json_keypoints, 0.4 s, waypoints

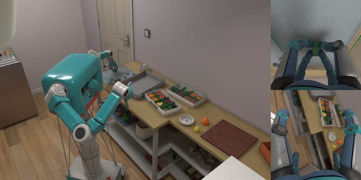R 425 -95 411, -4 77 -64, 100 3 -4, 126, tips 0 -73 123, 72 0 123, 0 72 123, -72 0 123. L -57 845 37, 16 19 -97, -98 -8 -18, 17, tips 0 14 122, 16 0 122, 0 -16 123, -15 0 122. Base. Camera 800 -1171 1172, -25 80 -54, 96 28 -3
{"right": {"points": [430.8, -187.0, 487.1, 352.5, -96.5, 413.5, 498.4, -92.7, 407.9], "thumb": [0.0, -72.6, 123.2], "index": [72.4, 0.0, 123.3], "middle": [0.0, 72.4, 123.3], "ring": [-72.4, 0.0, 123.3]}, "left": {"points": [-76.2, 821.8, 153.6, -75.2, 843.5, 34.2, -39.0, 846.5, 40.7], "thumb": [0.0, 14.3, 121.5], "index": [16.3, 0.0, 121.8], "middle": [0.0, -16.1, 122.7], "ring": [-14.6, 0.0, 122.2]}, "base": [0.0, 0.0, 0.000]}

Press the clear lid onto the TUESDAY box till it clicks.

{"right": {"points": [431.0, -187.1, 486.9, 352.6, -96.6, 413.3, 498.6, -92.8, 407.8]}, "left": {"points": [-76.8, 821.9, 160.9, -68.4, 844.3, 42.8, -47.0, 846.1, 46.7], "thumb": [0.0, 0.2, 113.5], "index": [-6.7, 0.0, 107.8], "middle": [0.0, 9.0, 107.6], "ring": [9.4, 0.0, 107.2]}}
